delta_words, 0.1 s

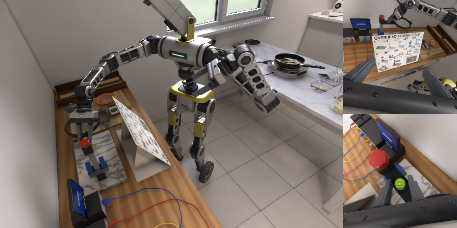R -425 604 583, -2 79 -61, -100 0 4, 35. L 76 403 667, -80 59 9, 6 -8 100, 110. Base. Camera 849, -3 64 77, 100 5 0

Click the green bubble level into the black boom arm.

R up 19 away 8 tipaway 0 L right 0 B500500500
